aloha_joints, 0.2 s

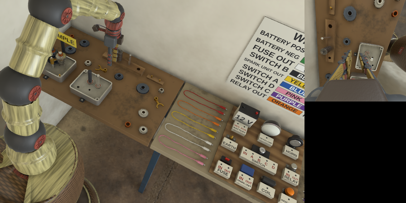R joints -4 11 26 92 0 52 78, 587 40 172, -1 0 -100, -96 -28 1, 26. Torso joints 172. Base. Camera -192 -467 1169, 56 18 -81, 50 -85 16
[-0.070, 0.184, 0.455, 1.603, 0.001, 0.909, 1.359, 0.20, 0.172, 0.000, 0.000, 0.000]

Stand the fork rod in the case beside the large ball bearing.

[-0.048, 0.297, 0.417, 1.472, 0.002, 0.958, 1.406, 0.20, 0.172, 0.000, 0.000, 0.000]
